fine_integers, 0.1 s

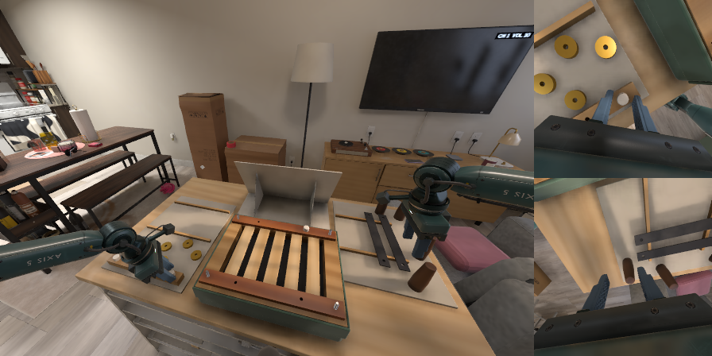R 436 -382 192, -4 -15 -99, 97 -24 0, 50. L 438 305 47, 16 -25 -95, -85 -53 0, 34. Base. Camera 119 1 583, 86 1 -52, 1 -100 0
43585,-38181,19155,23917,18753,-1941,5005,43796,30486,4745,25950,-14433,3948,3399,0,0,0

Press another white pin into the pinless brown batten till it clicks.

43576,-38183,19155,23919,18752,-1941,5005,43763,30493,4779,25954,-14428,3957,3399,7,18,-1
